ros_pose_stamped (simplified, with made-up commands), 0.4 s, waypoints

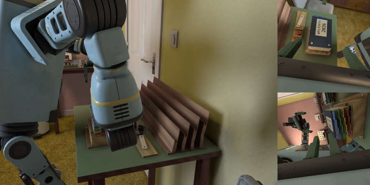R 141 -384 161, 44 88 -16, -7 -15 -99, 24. L 256 -144 225, -38 -64 -67, -86 51 0, 110. Base. Camera -246 -952 470, 64 70 -31, 74 -67 2
right_pose: {position: {x: 0.1405, y: -0.3839, z: 0.1607}, orientation: {x: -0.743, y: 0.175, z: -0.149, w: 0.629}}
right_gripper: {position: 0.0244}
left_pose: {position: {x: 0.2558, y: -0.1439, z: 0.2252}, orientation: {x: 0.452, y: -0.793, z: 0.200, w: 0.356}}
left_gripper: {position: 0.1100}
base: {forward: 0.0000, left: 0.0000, turn_left: 0.000}

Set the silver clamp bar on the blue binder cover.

right_pose: {position: {x: 0.1406, y: -0.3839, z: 0.1606}, orientation: {x: -0.743, y: 0.175, z: -0.149, w: 0.629}}
left_pose: {position: {x: 0.2592, y: -0.1363, z: 0.2251}, orientation: {x: 0.459, y: -0.789, z: 0.203, w: 0.354}}
base: {forward: -0.0014, left: -0.0030, turn_left: -0.013}
